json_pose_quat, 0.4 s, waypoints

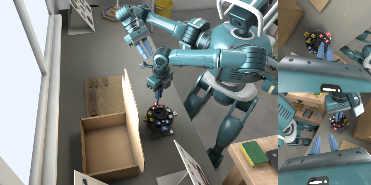R 337 -275 277, 0 71 -70, 100 0 0, 28. L 420 -139 172, 0 1 -100, -100 6 0, 5. Base. Camera 985 250 878, -52 -47 -71, -68 74 2
{"right": {"position": [0.337, -0.275, 0.277], "rotation": [0.273, -0.652, -0.653, -0.272], "gripper": 0.028}, "left": {"position": [0.420, -0.139, 0.172], "rotation": [0.002, -0.687, 0.727, 0.003], "gripper": 0.005}, "base": [0.000, 0.000, 0.000]}

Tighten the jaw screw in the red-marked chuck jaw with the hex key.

{"right": {"position": [0.338, -0.275, 0.277], "rotation": [0.276, -0.655, -0.650, -0.269]}, "left": {"position": [0.420, -0.139, 0.164], "rotation": [0.002, -0.686, 0.728, 0.003], "gripper": 0.000}}
